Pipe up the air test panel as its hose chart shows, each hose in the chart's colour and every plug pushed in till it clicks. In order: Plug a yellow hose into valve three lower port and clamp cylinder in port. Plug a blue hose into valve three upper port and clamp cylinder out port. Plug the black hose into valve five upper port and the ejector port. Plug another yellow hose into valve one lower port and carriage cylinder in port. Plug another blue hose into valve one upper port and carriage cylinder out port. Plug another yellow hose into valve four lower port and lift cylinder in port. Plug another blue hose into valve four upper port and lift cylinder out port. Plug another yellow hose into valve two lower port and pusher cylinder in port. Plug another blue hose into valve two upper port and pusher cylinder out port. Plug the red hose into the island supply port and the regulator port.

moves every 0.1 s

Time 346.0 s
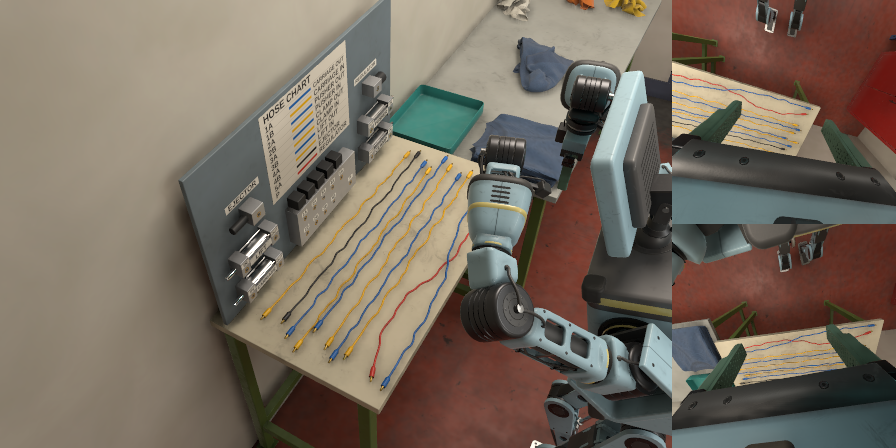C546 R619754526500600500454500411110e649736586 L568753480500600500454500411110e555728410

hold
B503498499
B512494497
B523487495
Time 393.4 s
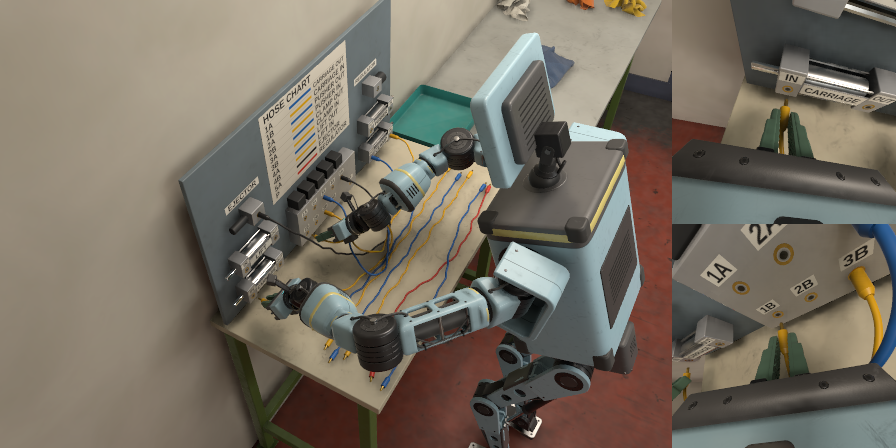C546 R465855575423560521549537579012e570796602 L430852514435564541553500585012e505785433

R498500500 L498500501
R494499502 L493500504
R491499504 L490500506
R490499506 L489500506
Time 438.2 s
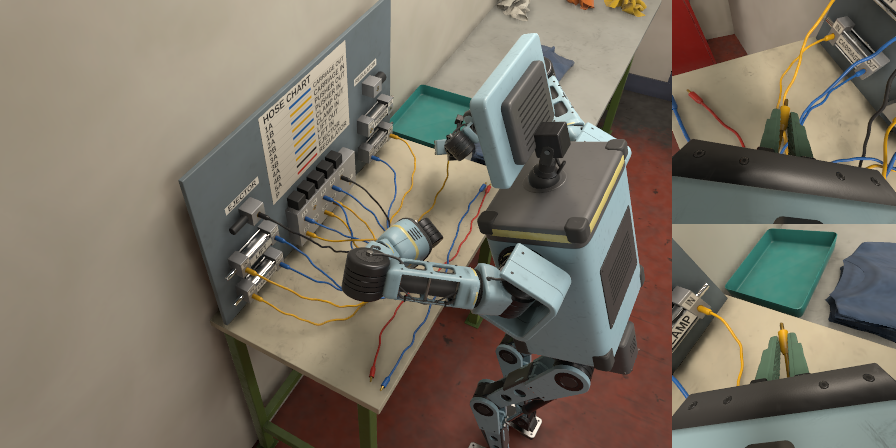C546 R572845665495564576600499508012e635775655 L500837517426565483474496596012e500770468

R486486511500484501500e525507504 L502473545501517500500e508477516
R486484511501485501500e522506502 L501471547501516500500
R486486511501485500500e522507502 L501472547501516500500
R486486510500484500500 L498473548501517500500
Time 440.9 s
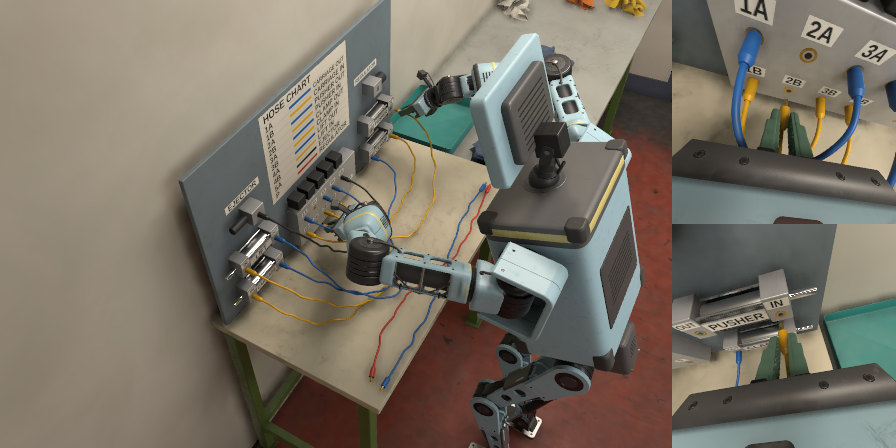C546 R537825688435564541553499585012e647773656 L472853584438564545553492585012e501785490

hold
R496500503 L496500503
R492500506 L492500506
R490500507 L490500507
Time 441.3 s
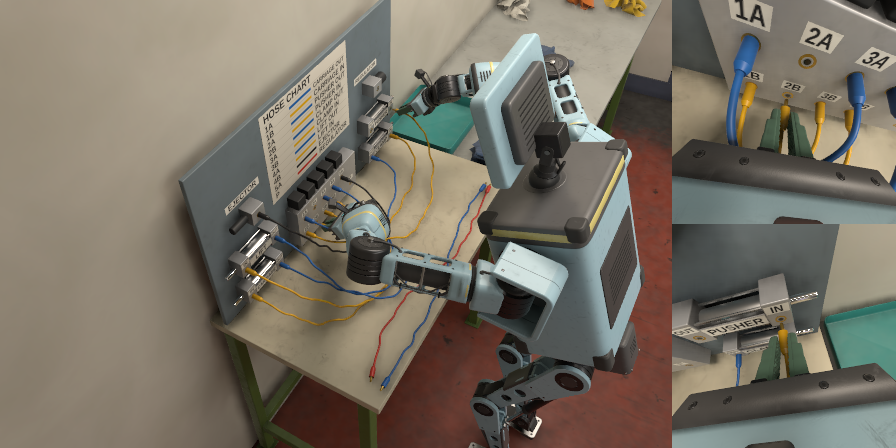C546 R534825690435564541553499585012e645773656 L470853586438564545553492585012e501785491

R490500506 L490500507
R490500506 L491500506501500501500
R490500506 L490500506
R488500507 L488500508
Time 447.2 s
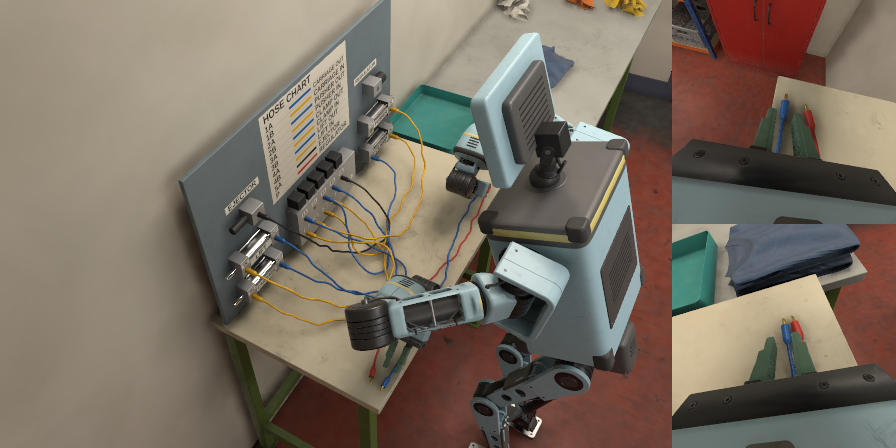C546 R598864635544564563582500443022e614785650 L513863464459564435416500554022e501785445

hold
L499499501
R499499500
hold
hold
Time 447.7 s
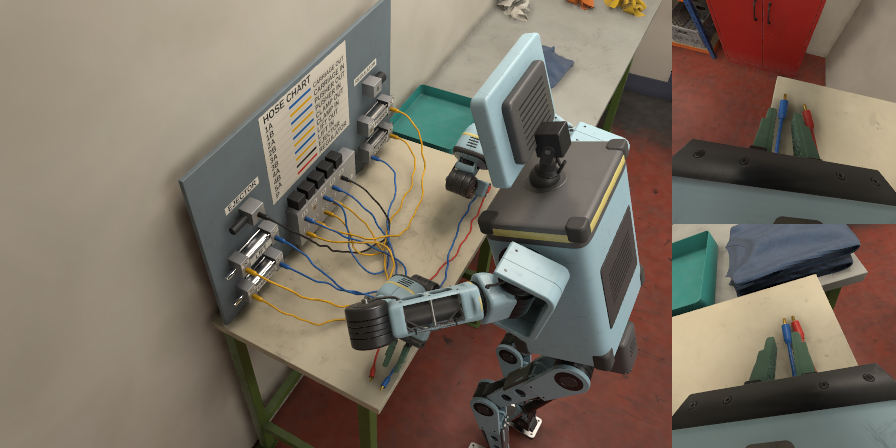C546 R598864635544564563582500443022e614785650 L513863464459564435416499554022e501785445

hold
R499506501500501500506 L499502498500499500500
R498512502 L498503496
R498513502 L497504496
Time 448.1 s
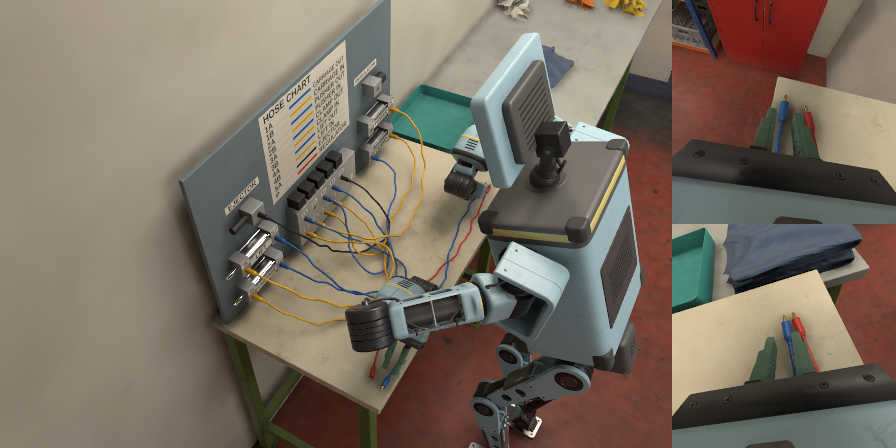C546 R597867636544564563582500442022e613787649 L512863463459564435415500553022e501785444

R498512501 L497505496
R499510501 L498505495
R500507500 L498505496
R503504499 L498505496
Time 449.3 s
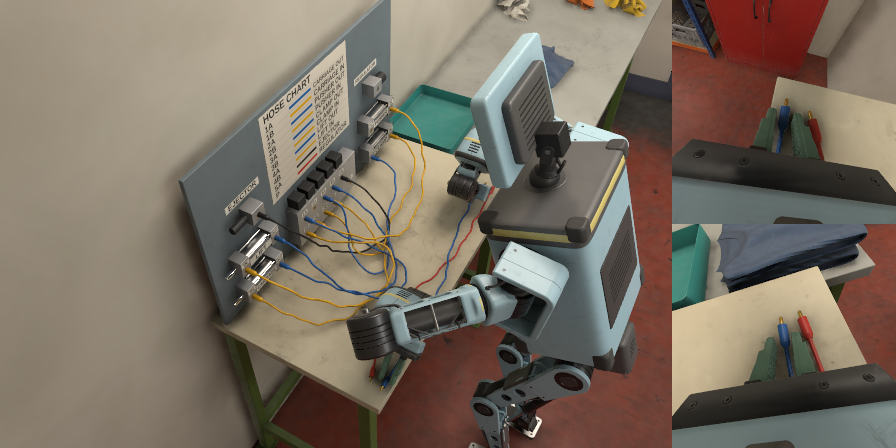C546 R601871639544564563582500443022e616789650 L510869459459564435415500553022e502788441

R505501507 L499502499
R505501505 L499502499
R503501503
hold
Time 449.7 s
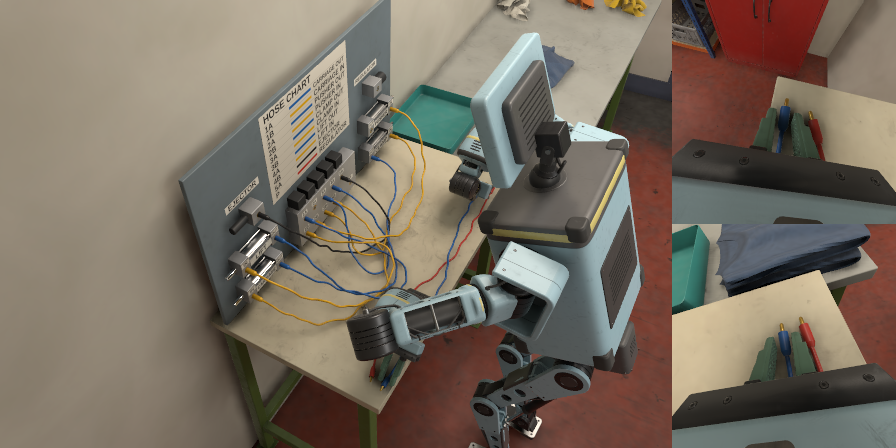C546 R602871641544564563582500443022e618789651 L509870459459564435415500553022e502788440

L500500500
R500501500500500500478 L500500500500500500478
hold
R500501501
R500501501
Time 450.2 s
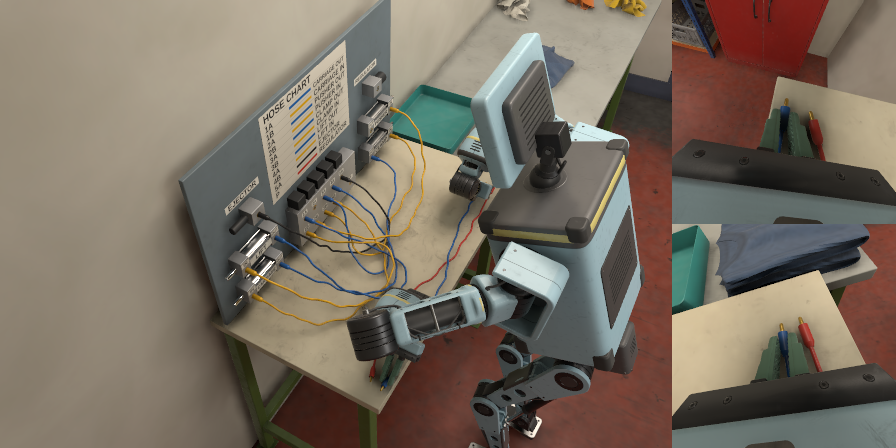C546 R602871640544564563582500443012e618789651 L510870458459564435415500553012e502788440

hold
hold
R498491498 L502489504
R494480495500499500500 L504478510
R487471491500496500500e492481497 L499470522500502500500
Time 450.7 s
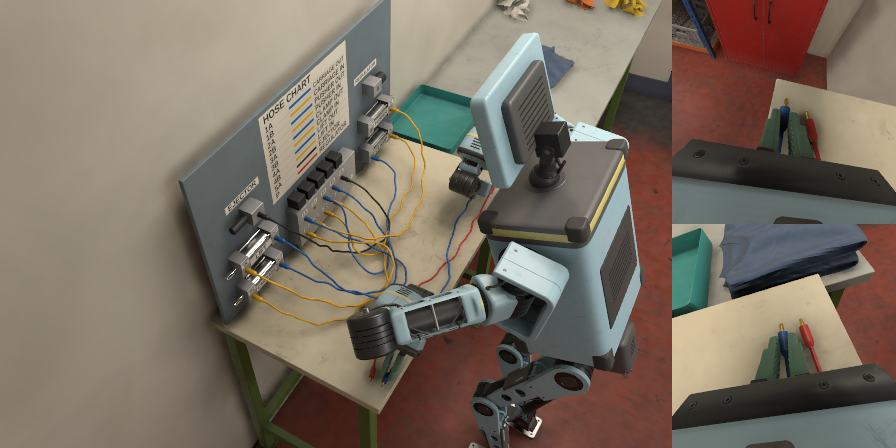C546 R601867639544564563582500443012e618787652 L510865461459564435415499553012e502786440

R480469490500493500500 L492467533500506500500e495478521
R474474497500489500500 L486467541500511500500
R472481506500485500500 L484469544501515500500
R473485509500483500500 L486472543501517500500
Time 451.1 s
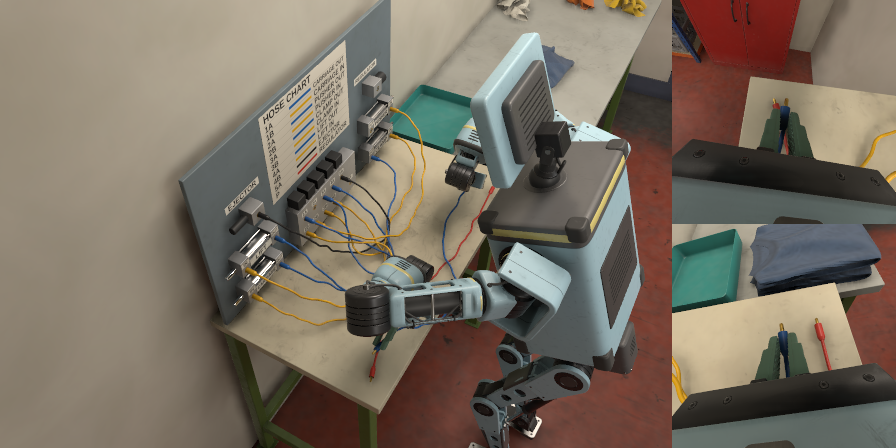C546 R591856638533564569590500457012e614779649 L505851477450565442424499565012e500776450

R473483509500482500500 L488472542501518501500
R474482508500482500500 L489472541501519501500
R474481508500482500500 L491472540501519500500
R474481508500483500500 L495474540502519500500e505477515
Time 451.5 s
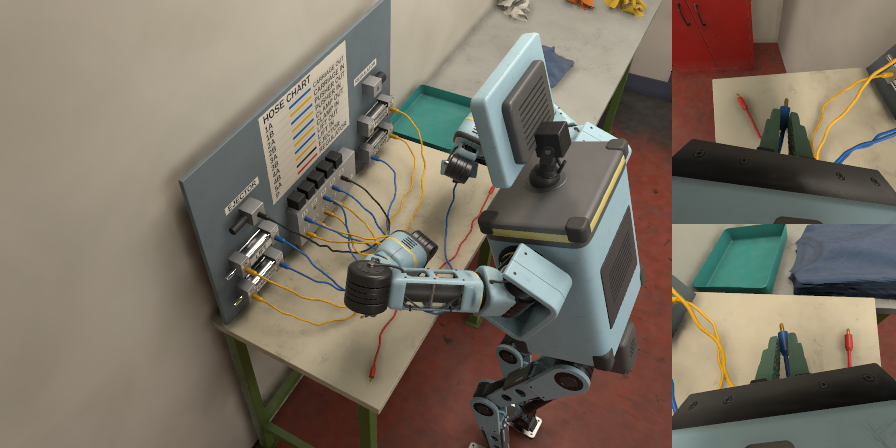C546 R579848642514564575598499483012e615772648 L500839495436565459445498584012e501767458

R475481508500483501500e508483499 L499475540502518500500
R475480507500482501500e510482499 L504476540501518500500
R475479507500482500500e511483499 L507478541501519500500
R475480507500483500500 L512481541501519501500
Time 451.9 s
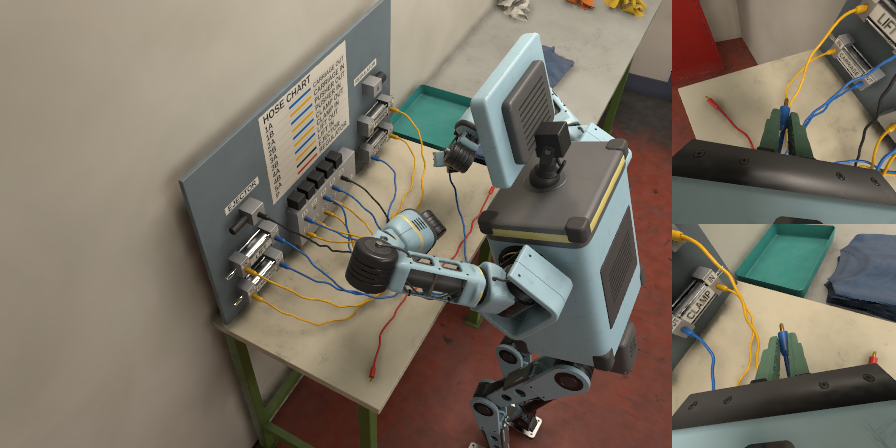C546 R568839645493564576600499509012e619764648 L501828513427566480471497596012e503758466

R475480507500483501500e516494503 L514483542502518501500
R475480507500483501500e519500506 L506485546502517500500
R476481507500482500500e520501506 L495487551501516500500
R475480506500482500500e519504506 L486488553501517500500
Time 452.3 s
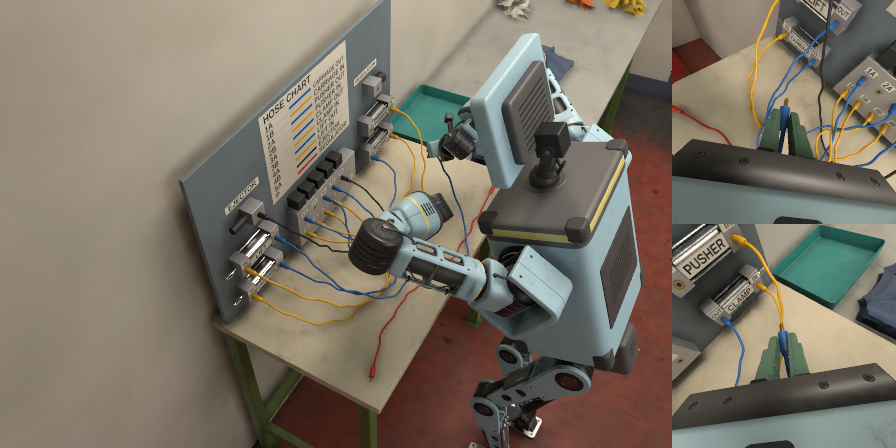C546 R557831648474564572594499535012e627763650 L504821533424565500496495600012e505754475

R474479506500483501500e517504505 L482489553502517500500
R475480506500483501500 L478492551502518500500
R475481506500482500500 L475497548502519500500
R473482507500482500500 L471502545502518501500
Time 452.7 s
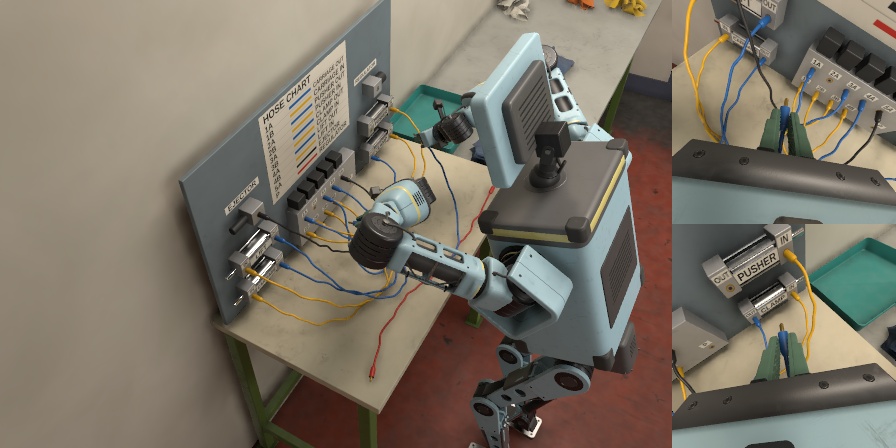C546 R545822650456564562581499558012e634763652 L494818556427565522523493597012e505754477

R471484507500483501500 L469508543501517501500
R466488510500484501500 L468516542501515500500e495516509
R462494513500484500500e497501501 L469521541502513500500e496518513
R461505515500486500500e485502498 L472525537501512500500
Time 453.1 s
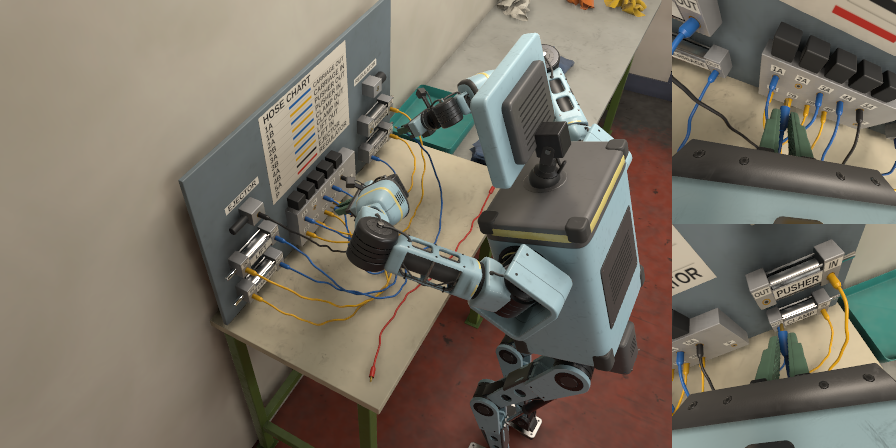C546 R531817654442565550564499577012e633763652 L481824574434564538544492589012e504761482

R462513516500488501500 L474528532501510500500
R474521512500491500500 L481531521501506500500
R486519507500495500500 L488525510
R496514503500498500500 L496515502
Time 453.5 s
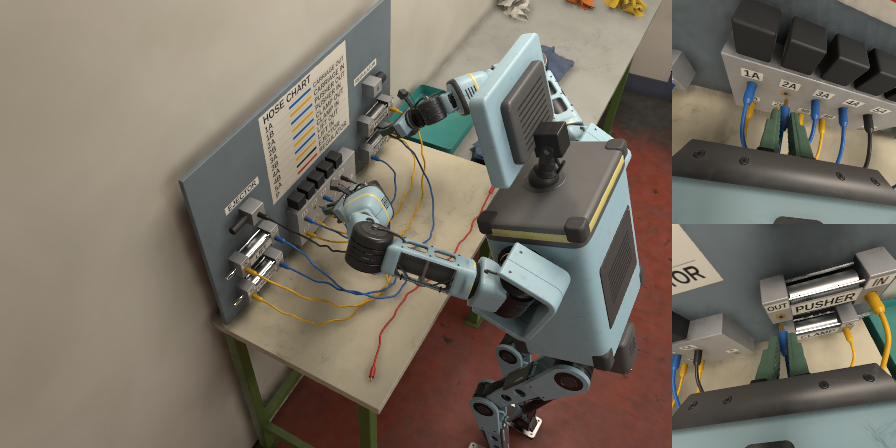C546 R519824660436564541553499585012e627766651 L473835585438564545553492584012e502771488

L499506499
hold
hold
hold
hold
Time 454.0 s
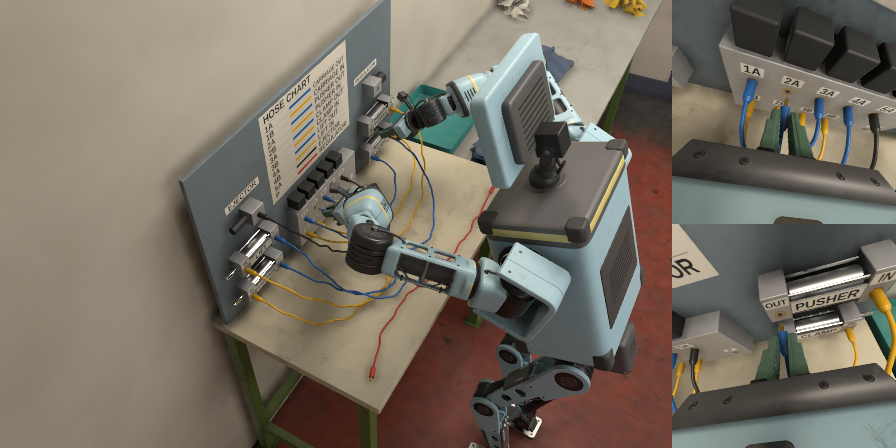C546 R519825660435564541553499585012e627767651 L472837585438564545553491585012e502772488

hold
L500501499
hold
hold
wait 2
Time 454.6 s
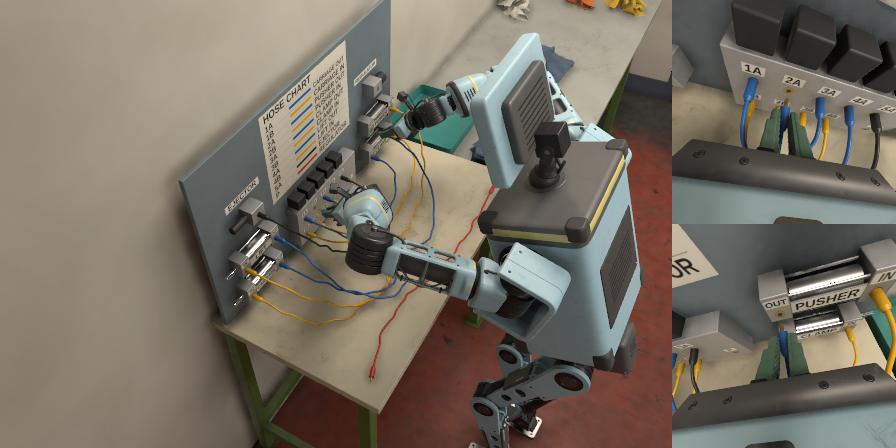C546 R519825660435564541553499585012e627767651 L472837584438564545553491585012e502772488

R495500503 L496500503
R491500506 L492500506
R489501507 L490500507
R490501507 L490500507
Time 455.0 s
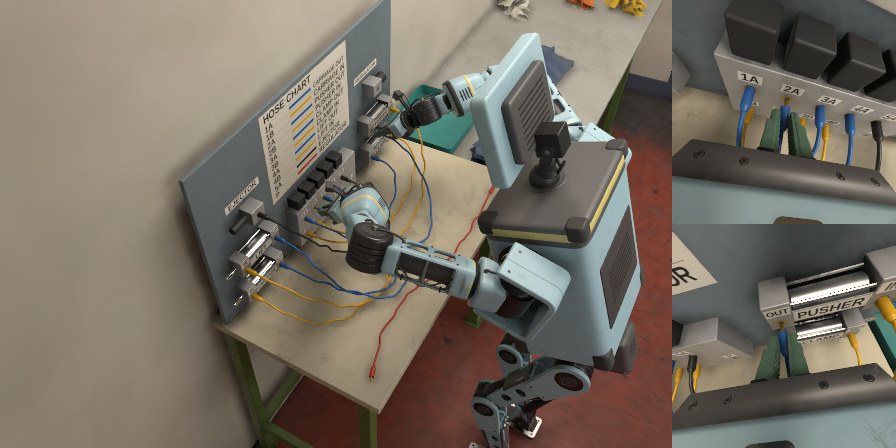C546 R515825662436565541553499585012e624767651 L469837587438564545552491585012e502773489

R490500506 L491499506
R490499506 L490499506
R488499507500500501500 L488499507
R487499508 L487499508
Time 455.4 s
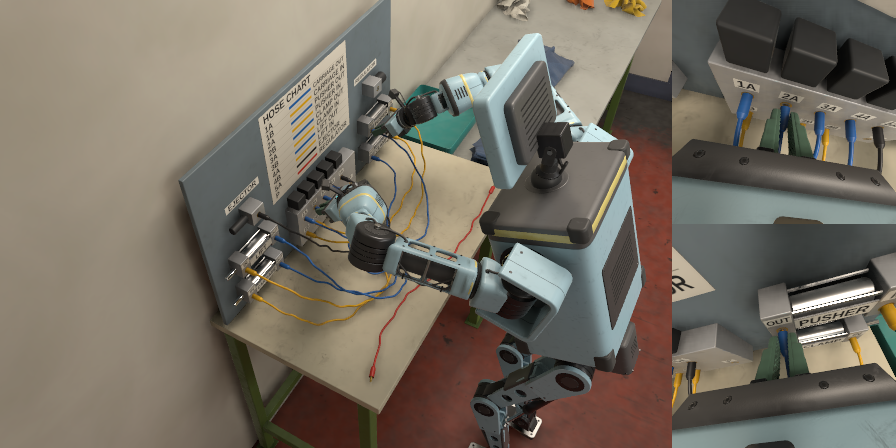C546 R513825664436565541553499585012e621768650 L467837588439565544552491585012e503774491

R488499508 L487499508
R492499505 L490499506
R496500503 L495499503e501496501
R499500500 L499499500e500496498
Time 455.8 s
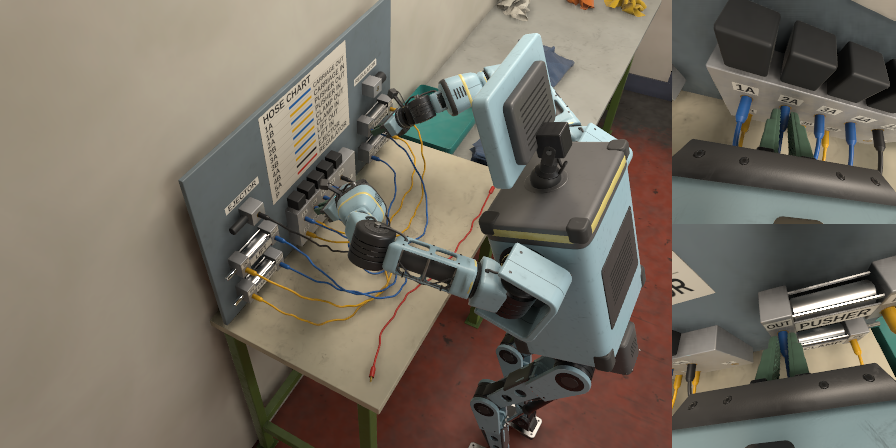C546 R512825664436565541553499585012e620768650 L467837588439565545553491585012e503773492

R500499500 L500499500
hold
L499499500
hold
R499499500500500500515 L499499500500500501515
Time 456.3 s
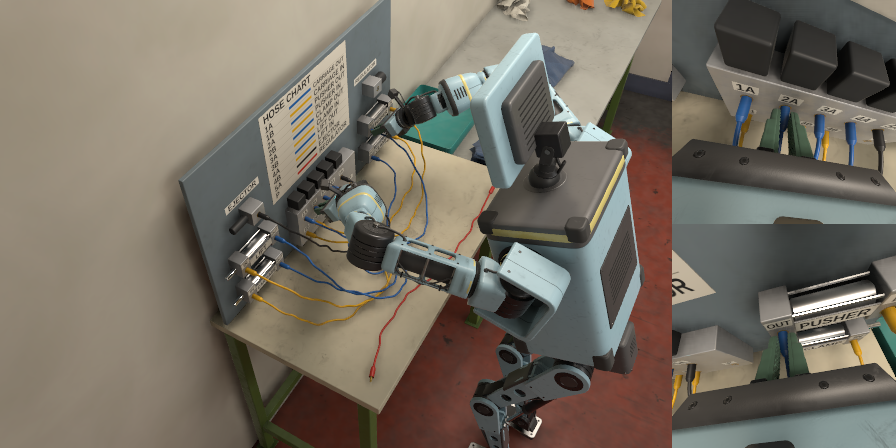C546 R512825664435565541553500585012e621768650 L467837588438565545553491585012e503773492

R499500500500500500510 L499499500500500501510
hold
hold
hold
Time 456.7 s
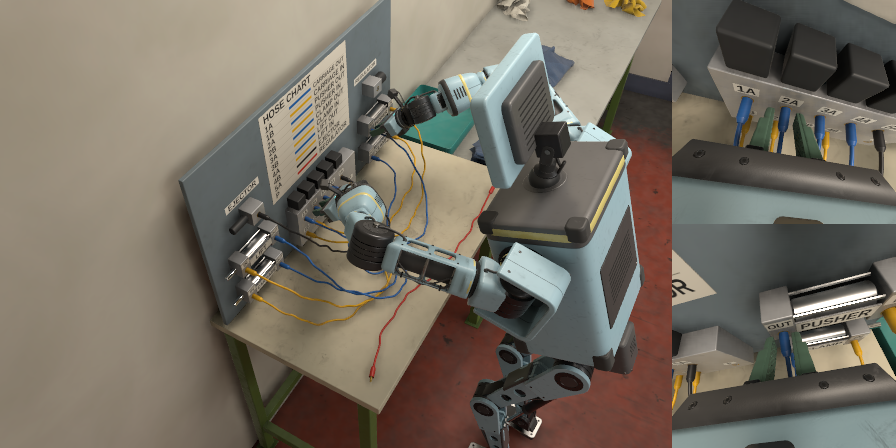C546 R512825664435565541553499585022e621768650 L466837588438564545553492585027e503773492

hold
hold
R500499500
L500499500
R501499500
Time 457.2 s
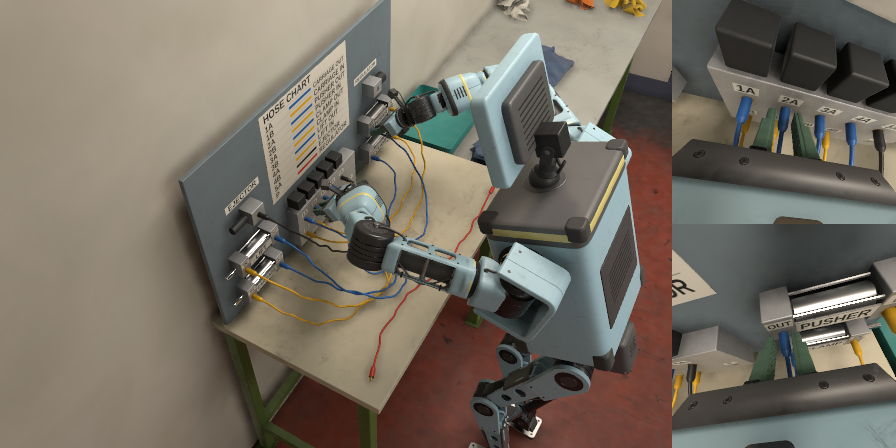C546 R512825664435565541553500585022e621768650 L466837588438564545553492585022e503773492

R502498499 L502497499
R506493496 L508491494
R512487492 L515483488
R519480488500502500500 L522474482500497500500
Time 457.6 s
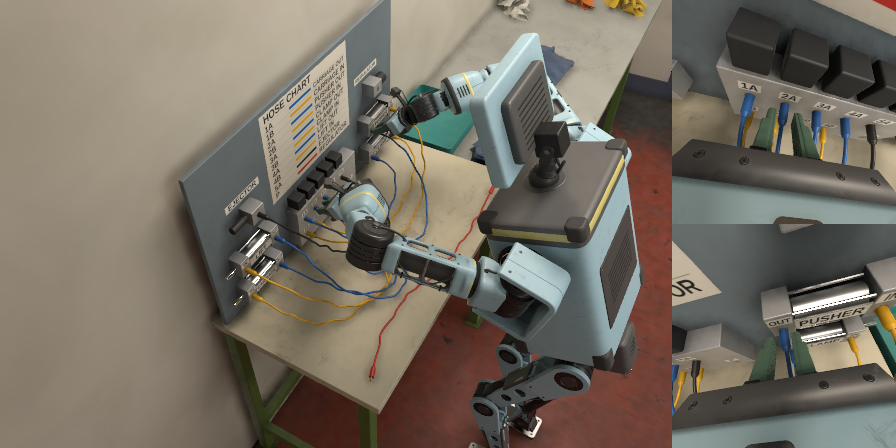C546 R515822663435565541553500585022e624766650 L470833586438564545553492584022e503770488

R525478485500504500500e520486501 L527469476500495500500e501487492
R532481484501506500500e522487501 L529471468500491500500e503474482
R537488483500509500500e522491501 L529475462500487499500e505470484
R539497484500511500500 L529481459499484499500e506478489
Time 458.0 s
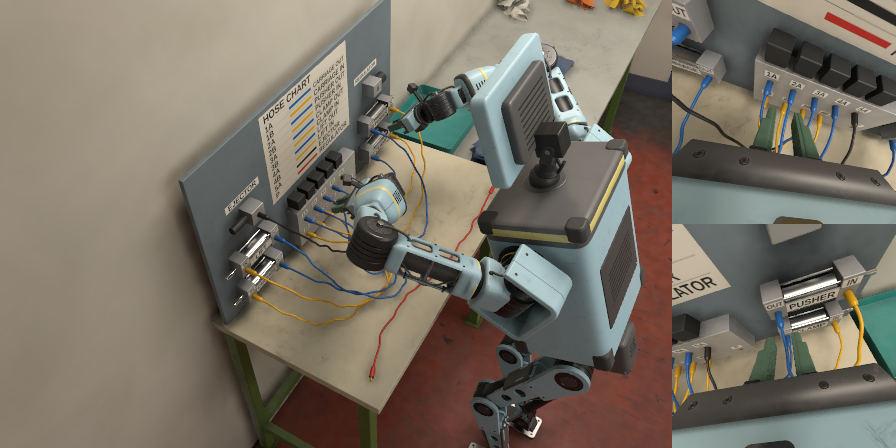C546 R528814656439564547561500580022e633761651 L482821573433564537542491591022e504759481

R538502485500513500500 L529485458498483499500e506481492
R535510488500515499500 L528494459498482499500e506486499
R531514490500516499500 L525500461499481500500e505490504
R529519492500516499500 L521507461498480499500
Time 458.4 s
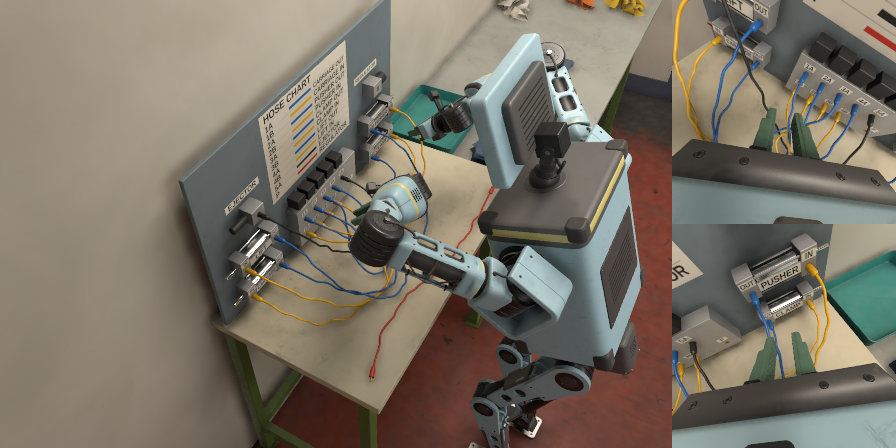C546 R544817650450564558576500565022e637761652 L495817555426565518517492598022e506753479

R527519493500515500500 L516508459498480499500
R527522493500515499500 L512512457498481499500
R526520493500516499500 L508512455498481499500
R525520493500516500500 L504514453499480499500
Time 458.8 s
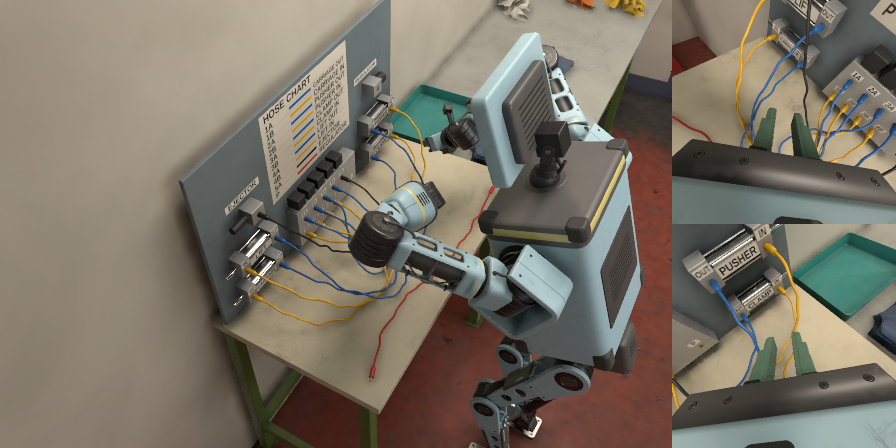C546 R556826647465564568589500546022e633764652 L501821537425566495488494599022e506754478

R526521493500515500500 L503515452499480500500e498499489
R526521493500515499500 L503515452498480500500e501494491
R527520493500516499500 L503513454498481499500e499499487
R526520492500516500500 L502515457499481499500e496506486
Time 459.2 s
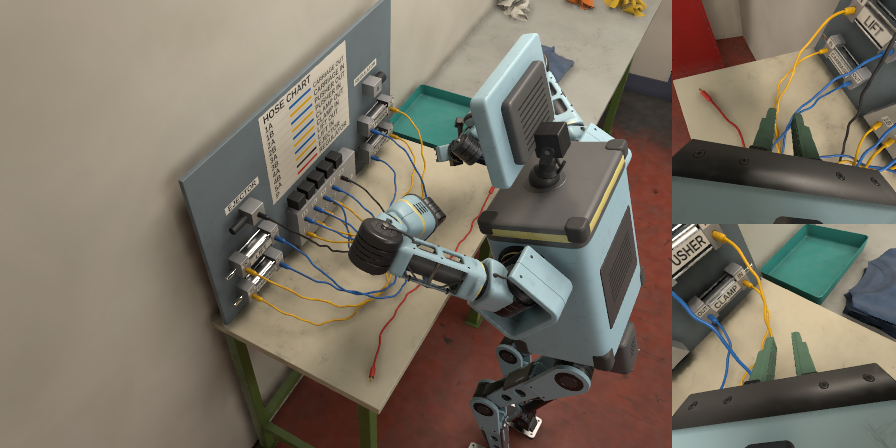C546 R567835644482564575597500524022e627768652 L502827516429566473461495592022e505754473

R526521491500515500500 L501518459499481499500
R526520492500515500500 L501519463498481499500
R527520492500516499500 L501520466498481500500
R527520492500516499500e489514499 L501521468499481500500
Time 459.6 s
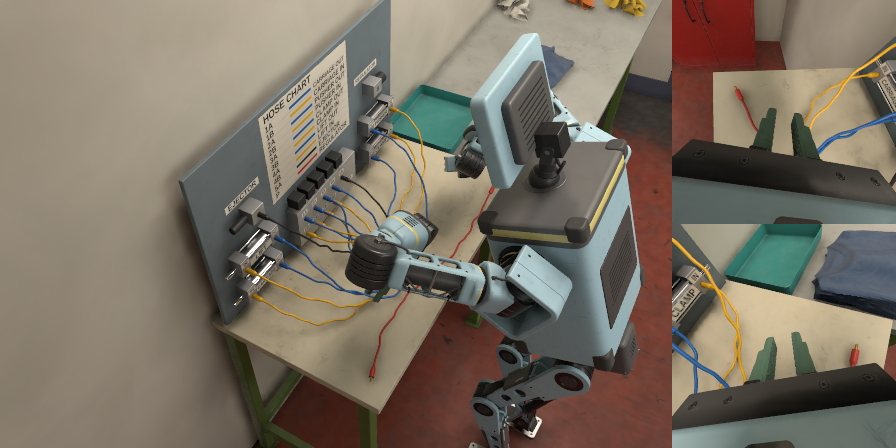C546 R579844640500564577600500500022e622775652 L503835499441565453436497577022e502760467

R526519491500515500500 L500522470499481499500
R526518490500515500500e492513499 L500523472499481499500
R527518491499515500500e492507497 L500524473499482500500
R527517491499516500500e495507499 L500523474499482500500
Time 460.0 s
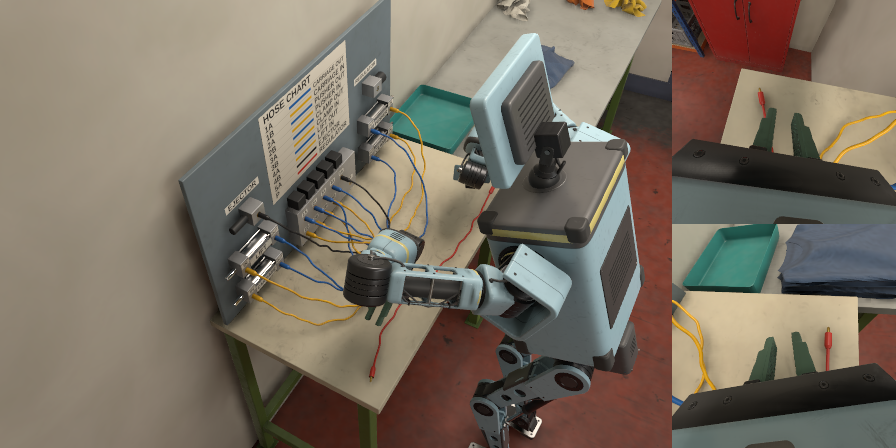C546 R591852636517564575597500478022e619780651 L503845487457565438417498556022e500768461

R528516490500516499500e496511500 L500523474499481499500
R529516490500515499500e496508499 L500525474499481499500
R527515490500514500500e497506499 L500525475499483500500e499522483
R518516493499510500500e499509500 L501525482499488500500
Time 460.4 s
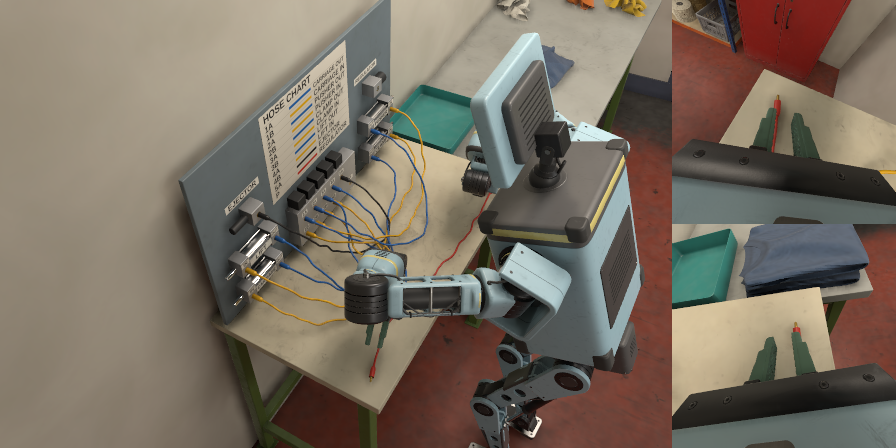C546 R603859632533564569590500456022e617783651 L503856475476564427405499531022e500776454

R509517496499505499500e497513499 L501524489500492500500
R503511499500502500500e498507500 L500514496
L500505499500499500500
hold
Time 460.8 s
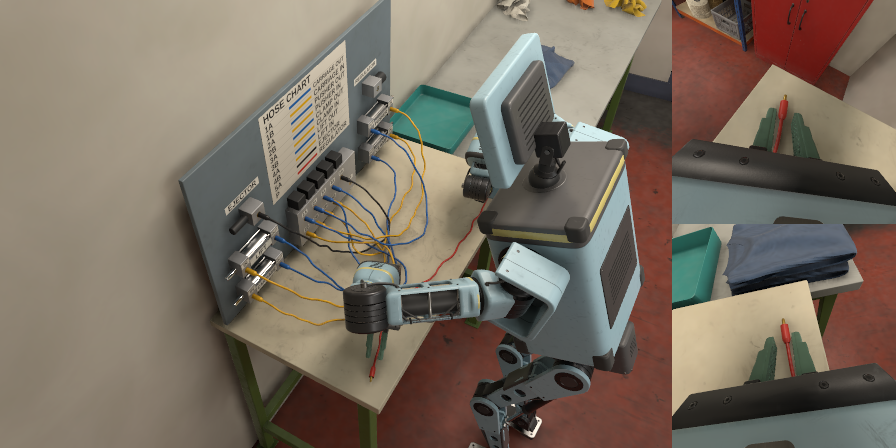C546 R606864631537564568588500452022e617787651 L503863473482564426403500523022e499781453

hold
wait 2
L500499501
hold
L500499501
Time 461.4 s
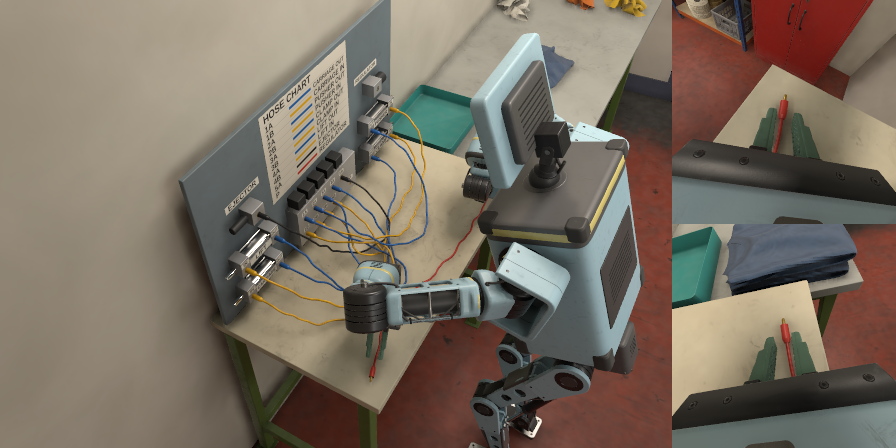C546 R606864631537564568588500452022e617787651 L503862473482564426403500524022e499781453

hold
hold
R503504505 L499505495
R505509509 L497510490
R506512511 L497512487
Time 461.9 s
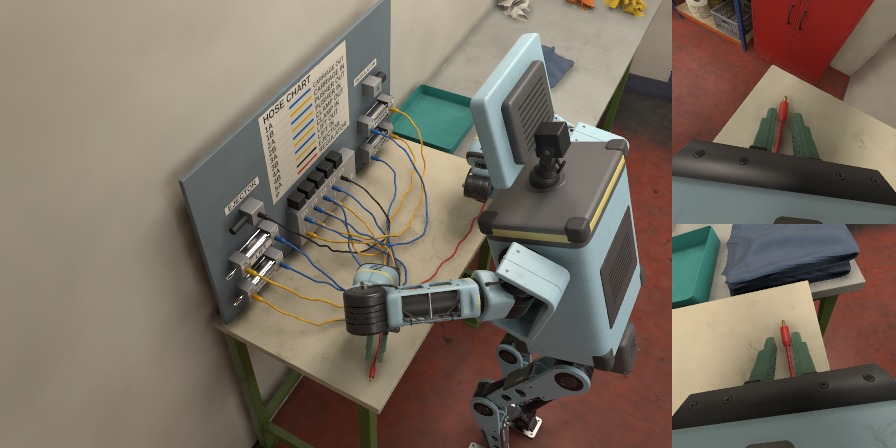C546 R607866633537564568588500452022e618787651 L502865471482564426403500524022e499782452

R506513510 L497513488
R505513508 L497513490
R503511505500501500500 L498511494
R502506503 L499506497
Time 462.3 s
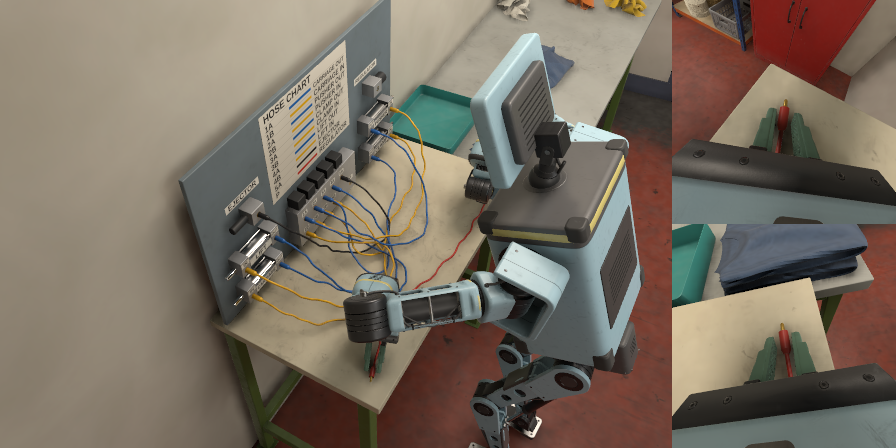C546 R609871637537564567587500452022e621790652 L501870467482564426403500523022e500785449

hold
R500501501500500500478 L500501499500500500478
hold
hold
